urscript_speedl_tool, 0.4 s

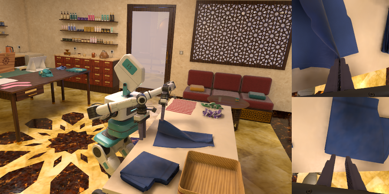R 11 665 1236, 7 100 -4, -47 0 -88, 26. L 167 690 1595, -8 94 -34, -21 -35 -91, 3. Base. Camera 857, 1 30 95, 100 -5 0

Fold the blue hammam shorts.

speedl(in_tool([0.000, 0.000, 0.000, 0.00, 0.00, 0.00]), a=5) # right
rq_move(203) # right
speedl(in_tool([0.000, 0.016, 0.014, 0.26, -0.01, 0.00]), a=5) # left
rq_move(246) # left
set_base([0.000, 0.000, 0.000])
